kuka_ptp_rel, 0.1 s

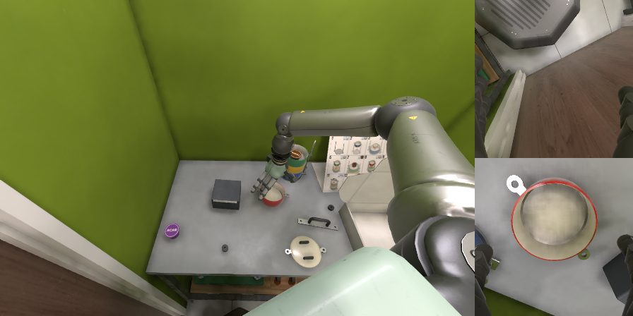R joints 85 54 -112 88 -64 -2 20, 521 -385 924, 0 0 -100, -24 97 0, 125, tips 0 -72 145, 23 102 129, 0 71 146, -23 102 129. L joints -42 4 -9 126 0 -97 -45, 164 195 815, -22 0 -98, -56 82 12, 126, tips 0 76 145, 23 -74 147, 0 -74 147, -23 -74 147. Torso joints 874. Base. Head -24 46. Camera 127 -35 1602, 63 -28 -72, -41 -91 0

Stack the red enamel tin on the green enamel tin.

R: PTP_REL {A1 -0.13, A2 -0.12, A3 -0.02, A4 -0.21, A5 0.12, A6 0.02, A7 -0.07}
R: GRIP(126.1)
